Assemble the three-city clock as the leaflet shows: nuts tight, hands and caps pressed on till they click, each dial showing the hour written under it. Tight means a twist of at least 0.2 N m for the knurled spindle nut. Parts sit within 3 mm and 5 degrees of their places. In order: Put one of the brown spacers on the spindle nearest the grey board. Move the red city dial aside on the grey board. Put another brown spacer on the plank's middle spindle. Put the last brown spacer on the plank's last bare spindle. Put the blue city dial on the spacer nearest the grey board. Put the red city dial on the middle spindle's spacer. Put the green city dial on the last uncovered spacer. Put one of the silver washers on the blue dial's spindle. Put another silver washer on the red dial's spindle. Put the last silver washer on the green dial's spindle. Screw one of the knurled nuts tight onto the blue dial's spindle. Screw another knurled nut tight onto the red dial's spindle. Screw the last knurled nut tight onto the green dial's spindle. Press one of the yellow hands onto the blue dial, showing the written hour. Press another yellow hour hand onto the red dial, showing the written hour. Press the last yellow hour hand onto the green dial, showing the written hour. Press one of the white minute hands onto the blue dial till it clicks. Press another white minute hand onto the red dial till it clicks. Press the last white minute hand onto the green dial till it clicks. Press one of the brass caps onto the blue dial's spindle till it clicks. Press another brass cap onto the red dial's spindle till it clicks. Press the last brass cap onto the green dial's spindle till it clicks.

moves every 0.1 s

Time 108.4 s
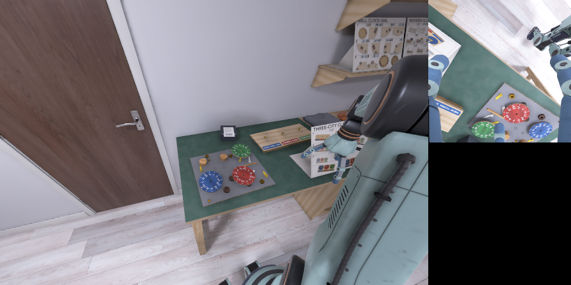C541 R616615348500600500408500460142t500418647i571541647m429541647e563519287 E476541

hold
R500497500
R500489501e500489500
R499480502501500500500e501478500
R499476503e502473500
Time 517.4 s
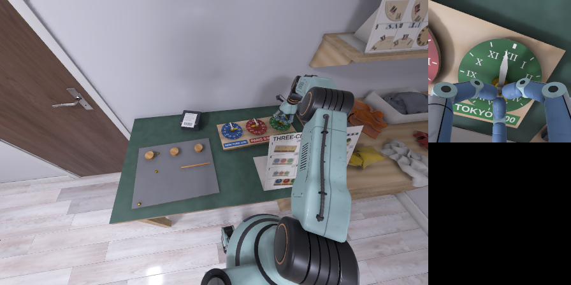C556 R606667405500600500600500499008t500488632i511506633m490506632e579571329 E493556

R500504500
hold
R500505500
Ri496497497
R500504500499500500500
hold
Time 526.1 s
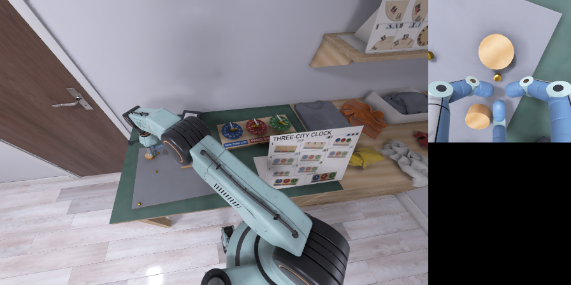C556 R418671354500600500506500600019t500483633i515508632m485509632e482577303 E493556

hold
hold
hold
R500504500m501500500
R500509499
R499515498
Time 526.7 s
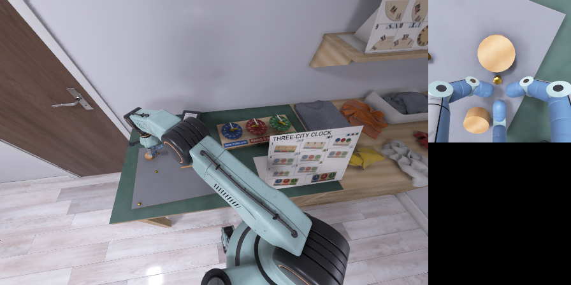C556 R418674354500600500506500600018t500483633i515508632m485509632e481578303 E493556

R499519498
R499517498
R500511499501500500500
R500505500
hold
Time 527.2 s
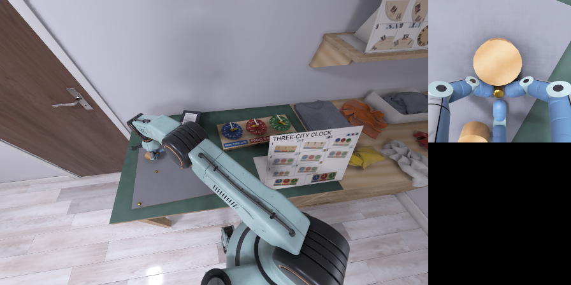C556 R418681353500600500506500600018t500483633i515508632m486509632e480582303 E493556

hold
hold
Rt500505500i496498500m504497500
hold
Rt500505500i496498500m504497500
Rt500505500i496498500m504498500
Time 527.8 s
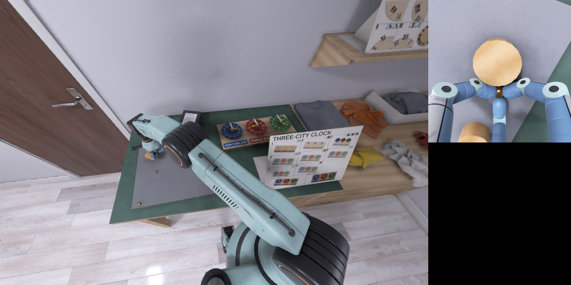C556 R418681353500600501506499600009t500488633i511506632m489506633e480582303 E493556

Rt500499500i496498500m500501500
Ri498499500m500500499
Rt500503498i498499498m504497497
Ri498499498
Rm504498498
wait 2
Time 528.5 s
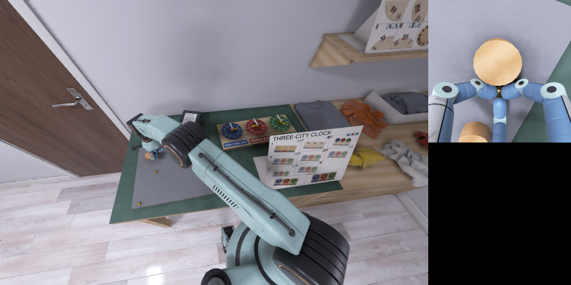C556 R418680353500600501506499600008t500488633i510506632m490507633e480582303 E493556

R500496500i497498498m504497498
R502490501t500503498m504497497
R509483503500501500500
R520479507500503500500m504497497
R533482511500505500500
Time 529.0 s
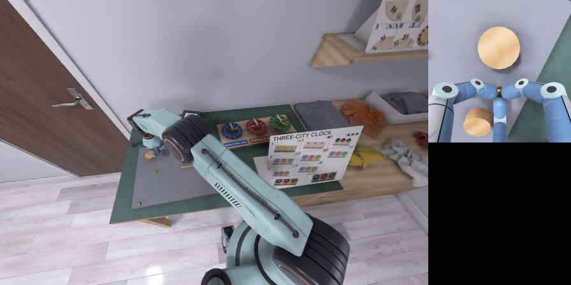C556 R422674355500600501508499600007t500488633i510506632m490507633e483574304 E493556

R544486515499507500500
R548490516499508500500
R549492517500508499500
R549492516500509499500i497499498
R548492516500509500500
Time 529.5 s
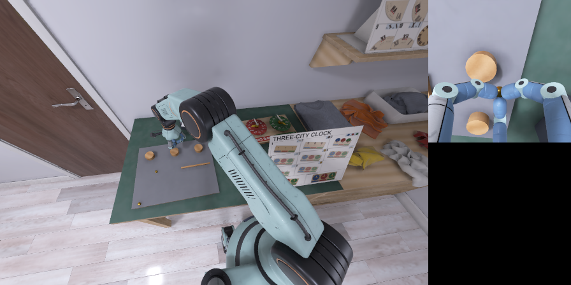C556 R448668363500600500523500597007t500489633i509506632m490506632e497558309 E493556

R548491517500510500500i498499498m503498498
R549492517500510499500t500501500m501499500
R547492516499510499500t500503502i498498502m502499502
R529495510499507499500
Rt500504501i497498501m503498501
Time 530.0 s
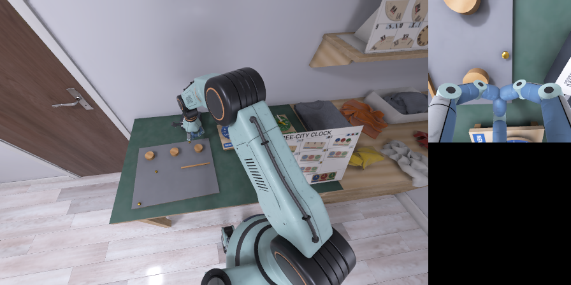C556 R471664371499600500539500592000t500492633i507504633m493504633e510550313 E493556

Rt500502499i498499499m502499499
R499500500500500500500t500504497i495497497m505497497
R498502501500499500500t500502497i497498497m503498497
R493504501500498500500t500496498i502501498m498501498
R485510502500497500500t500491499i507504499m493504499
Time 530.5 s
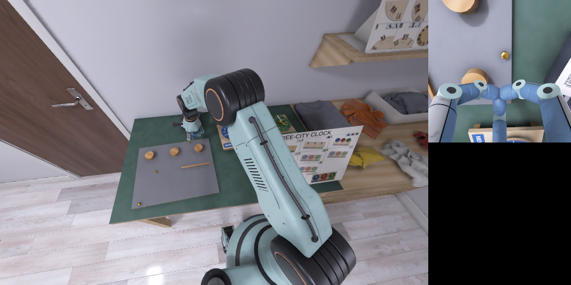C556 R470665372500600500538500593000t500492633i507504633m493504633e509551313 E493556

R478516503500496500500t500491500i508504500m492505500
R479516504500495500500
R485512503501496500500t500498500
R492506501501498500500i501501500
hold
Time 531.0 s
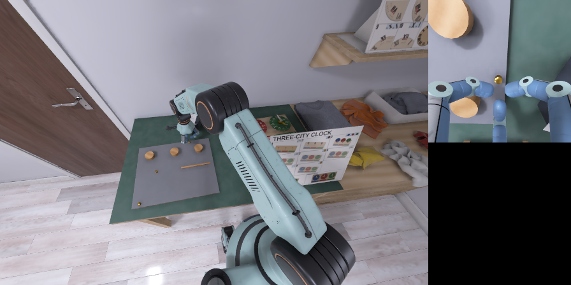C556 R461672373500600500532500595018t500483633i515508633m485509633e504560315 E493556

hold
R500504500
R500509500
R500515500
R501519500500499501500
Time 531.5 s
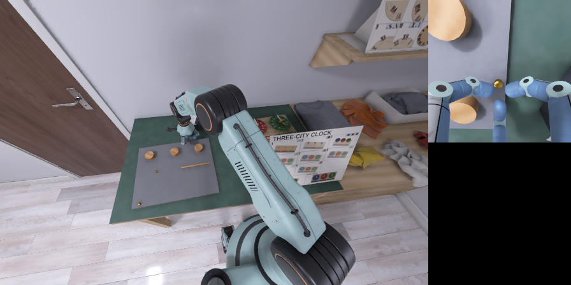C556 R461676373500600500532500595018t500483633i515509633m485509633e503562316 E493556

R501517500
R500511500
R499506500
hold
hold
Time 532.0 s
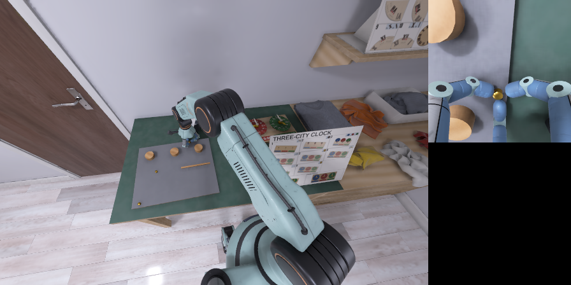C556 R461681373499600500531500595018t500483633i515509633m485509633e502566317 E493556

hold
Rt500505500i496498500m504497500
hold
Rt500505500i496498500m504497500
Rt500499500i496497500m501500500
Ri496497500
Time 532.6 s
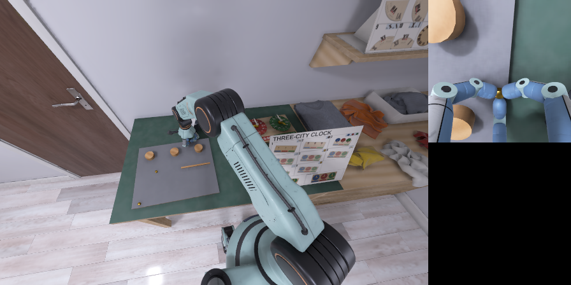C556 R461681373499600500531500595010t500487633i510506633m488507633e502565317 E493556

Rt500501499i499499499m502499499
Rt500504498i498499497m504497497
Rm504498498
Rt500502499
Ri498499499
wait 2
R500495500
R502489500
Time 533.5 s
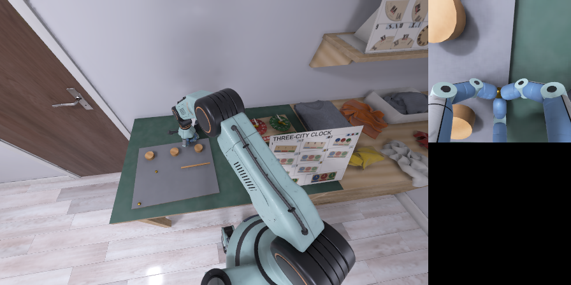C556 R461680373499600500531500595008t500488632i510505632m490506633e503565316 E493556

R509482502500502500500
R519479505500503500500t500502499
R532479509500505500500
R543482511499507499500i499500500
R548485512499507499500
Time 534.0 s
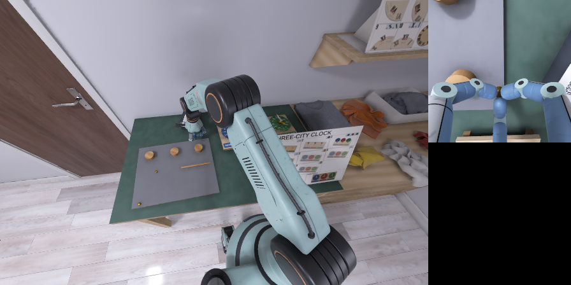C556 R475670376500600500538500593008t500488632i510505632m490507633e511555316 E493556

R549486513500508500500
R549486513500509500500
R548486512500509499500
R548487513500509499500
R549487513499509499500i498499499m503498498
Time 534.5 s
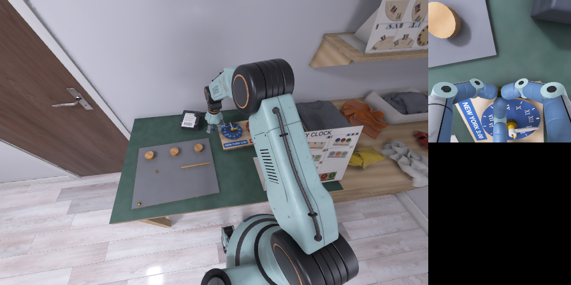C556 R502662384500600500553500585008t500488632i510505632m490507633e526547318 E493556

R548487513499508499500
R547487512500508500500
R542490511500508500500
R534495509500508499500
R520503505500507499500
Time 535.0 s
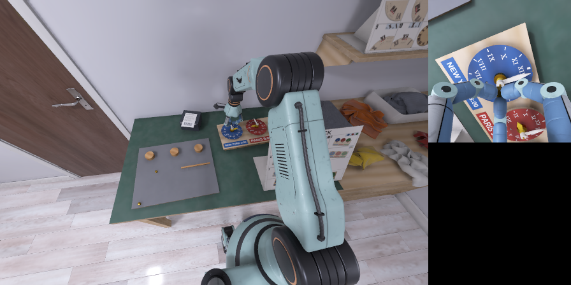C556 R525657390500600500565501576007t500488632i510505632m490507633e538545319 E493556

R507508502500505499500
R501506501m503498497
hold
hold
R499504498501500500500
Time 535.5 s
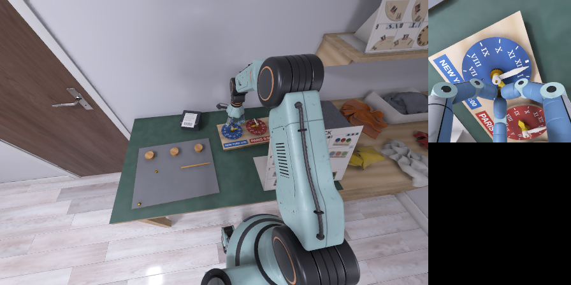C556 R527659390500600499568500573008t500488632i510505632m490507632e539546320 E493556

R499507497
R499507497
R499506498
R499504499500500501500
hold
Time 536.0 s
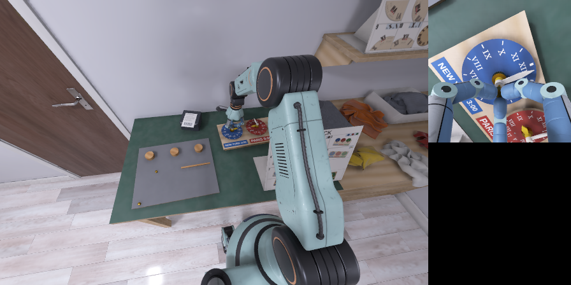C556 R527662389500600500568500573008t500488632i510505632m490507632e538546320 E493556

hold
R500501500
R500502500
R500503500
R500504500i497499498m503498498
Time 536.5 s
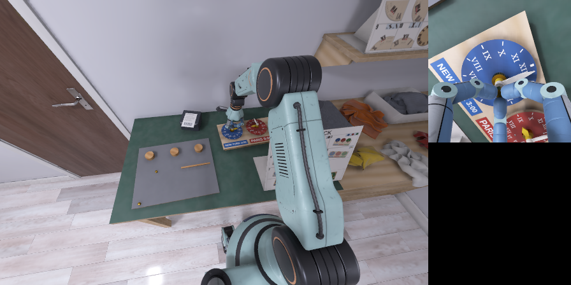C556 R527663389500600500568500573008t500488632i510505632m490507632e538547321 E493556

R500504500
R500504500
R500504500
hold
Ri498500499
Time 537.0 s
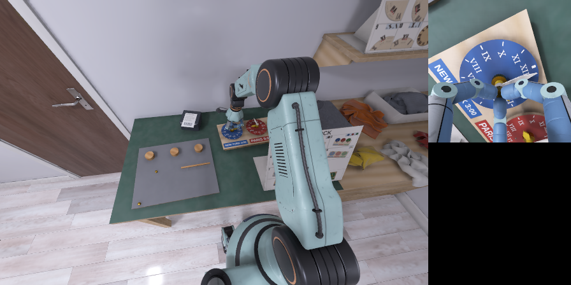C556 R527665389500600500568500573008t500488632i510505632m490507632e538548321 E493556

Rt500502499m503499498
Ri497499499
hold
R500504500
R500506500
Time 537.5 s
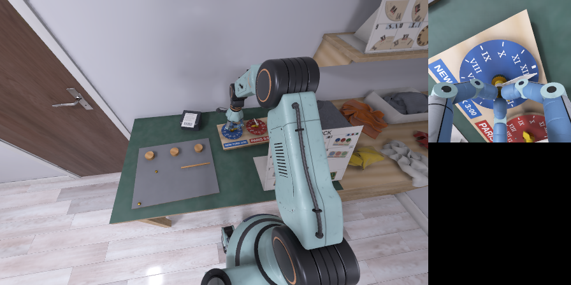C556 R527665389499600500568500573008t500488632i509506632m490507632e538548322 E493556

R500507500i498499499
R500508500
hold
R500508500
R500509500
Ri498498499m503497499
R500509500
hold
R500510500
hold
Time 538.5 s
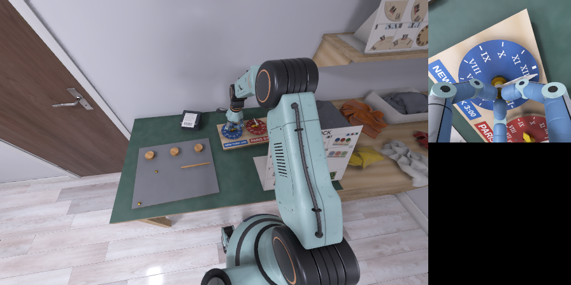C556 R527665390499600501568500573008t500488630i510506630m489507631e538548322 E493556

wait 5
R500502501
R500502500
R499501500
R499498500
R500498500
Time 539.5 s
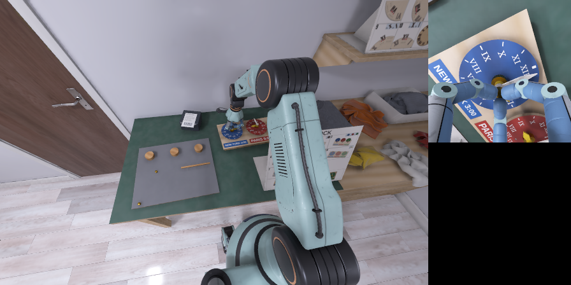C556 R527665389500600500568500573008t500488632i510506632m489507632e538548321 E493556

hold
Rm504497498
hold
Ri498499499m503498498
Rt500501499i499500499m501499499
R499500500t500499500i501501500m499501500
Rt500497500i503502500m497502500
Rt500495500i504502500m496502499
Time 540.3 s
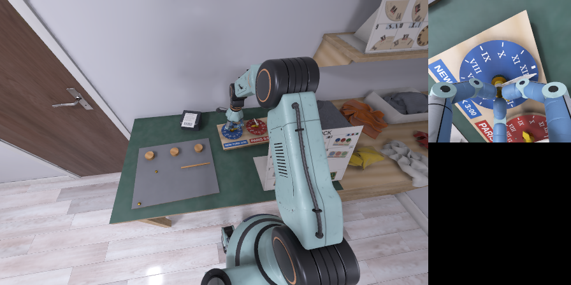C556 R527665389500600500568500573011t500486632i511506631m488508633e538548321 E493556

Rm497501500
Rt500498500i502501501
Ri502501501
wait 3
R500495500
R499489498
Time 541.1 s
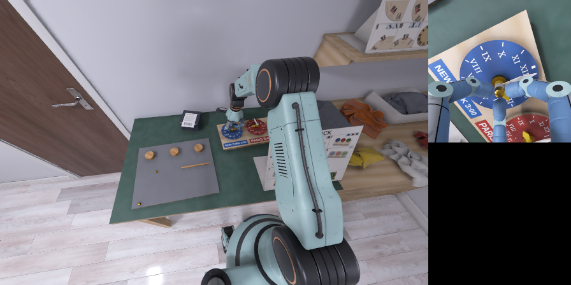C556 R527664389500600500568500573017t500483632i515508632m486508633e538547321 E493556

R489485493500498500500
R477486486500496500500
R466492479500494500500
R457500473500493500500
R454504472500492500500
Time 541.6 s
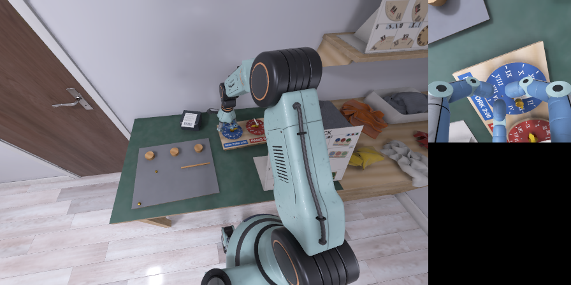C556 R512659380500600501562500578017t500483632i515508632m486508633e532541315 E493556

R454505471499491500500
R454504472499490500500
R453504472500490500500
R454505472500489500500
R454505472500488500500
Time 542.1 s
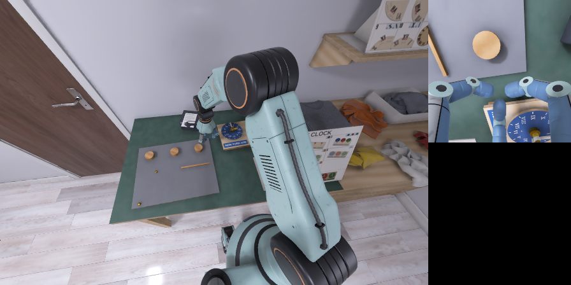C556 R487661365500600501546499589017t500483632i515508632m486508633e518539308 E493556

R455505472499488500500
R454505472499489501500
R453505471500488501500
R453505471500488501500
R454505472500488500500
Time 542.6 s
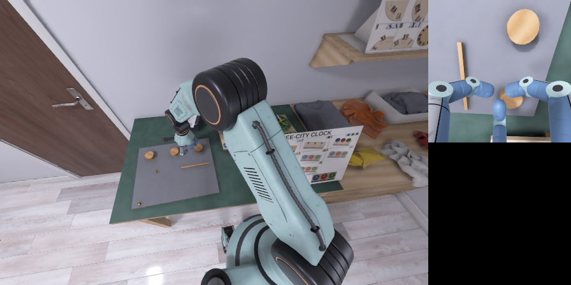C556 R461664349500600501525499597017t500483632i515508632m486508633e504541302 E493556

R454505472500488500500
R454505472499489501500
R453505472499489501500
R454504472500490500500
R455505472500491500500
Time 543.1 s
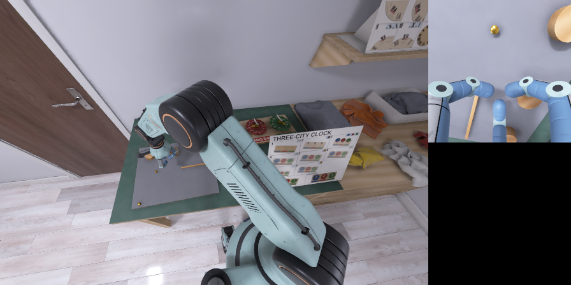C556 R436666333501600500504499600017t500483632i515508632m486508633e490548294 E493556

R460507475500491501500
R467508480500492501500
R480509488500493501500
R492511496500494501500
hold
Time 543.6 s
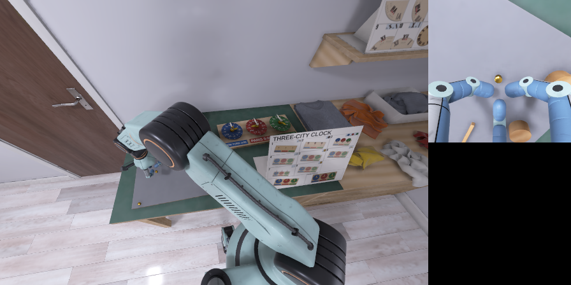C556 R421671325500600501489499599017t500483632i515508632m486508633e482556290 E493556

R500502500500499500500
hold
hold
R501504500
R501509500
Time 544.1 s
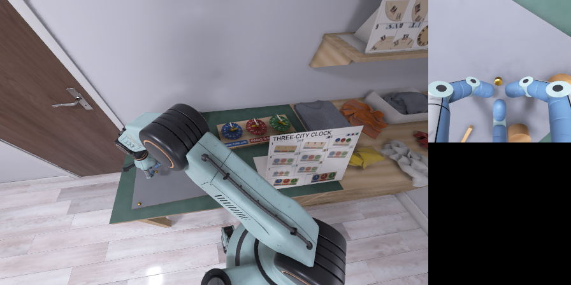C556 R421673325500600501488499599017t500483632i515508632m486508633e481556290 E493556

R501516500499500500500
R501520501
R501517501
R501511500
R500505500
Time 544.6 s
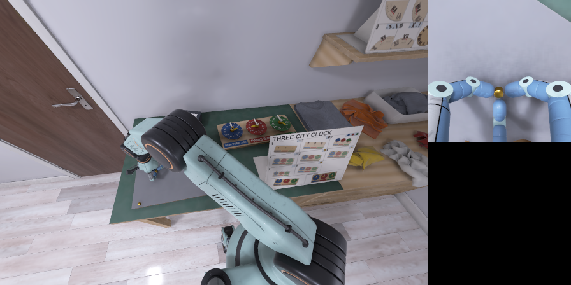C556 R422681325500600500488500599017t500483632i515508632m486508633e479561292 E493556

hold
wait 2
Rt500505500i496498500m504498500
hold
Rt500505500i496498500m504497500
Rt500504500i496498500m504497500
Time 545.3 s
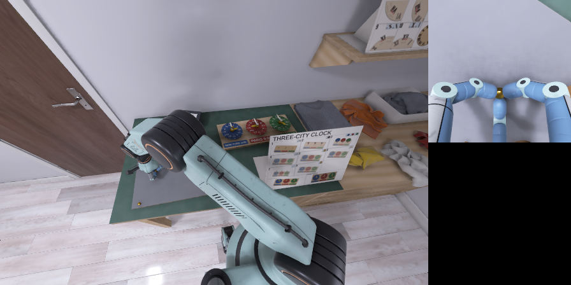C556 R422681325500600500488500599009t500488633i511506633m489507633e479562292 E493556

Rt500499500i496498500m500500499
Rt500501498i498499498m503498497
Rt500502498i497498497m504497497
Ri499499498m503498498
Rt500502499
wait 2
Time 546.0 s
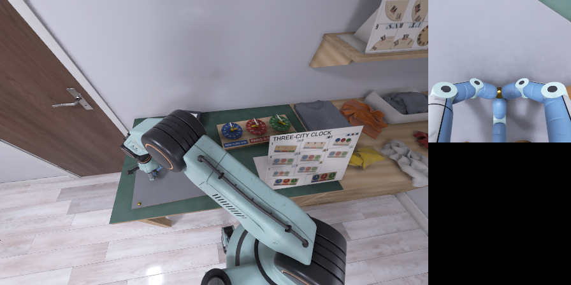C556 R422681325500600500488500599008t500488632i510506632m489506632e479562292 E493556

R500495500
R502488501
R511483505500502500500i498499499
R523481511500504500500
R536483518500506500500m502499499
